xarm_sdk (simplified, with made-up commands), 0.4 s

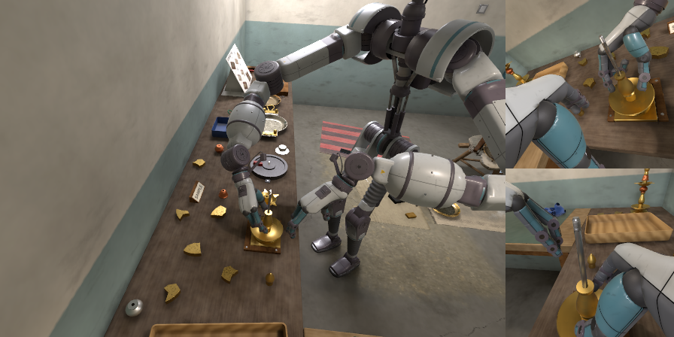R 705 191 86, -45 35 -82, 61 79 0, 34, tips 21 20 153, 22 96 155, 9 54 92. L 605 300 142, 0 0 -100, -100 0 0, 119, tips 22 14 152, 30 -130 154, 6 -130 154. Base. Camera 1062 763 839, -36 -70 -61, -90 43 4
right.set_servo_cartesian([705.5, 191.4, 85.6, 179.7, -34.5, 142.6])
right.set_gripper_position(246)
right.move_thumb(21.3, 20.0, 153.1)
right.move_index(21.6, 95.5, 154.8)
right.move_middle(8.9, 54.0, 92.3)
left.set_servo_cartesian([604.6, 300.2, 142.4, 179.9, -0.2, -90.0])
left.set_gripper_position(850)
left.move_thumb(21.5, 13.5, 151.9)
left.move_index(29.9, -129.6, 153.6)
left.move_middle(5.8, -130.2, 154.5)
base.move(0.0, 0.0, 0.0)

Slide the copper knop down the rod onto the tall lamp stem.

right.set_servo_cartesian([728.9, 156.6, 101.6, 179.7, -34.5, 142.7])
right.set_gripper_position(247)
right.move_thumb(21.5, 19.7, 153.1)
right.move_index(21.5, 95.4, 154.9)
right.move_middle(8.9, 54.0, 92.7)
left.set_servo_cartesian([604.8, 300.4, 142.9, 179.9, -0.1, -90.0])
base.move(-0.1, -0.1, 0.0)
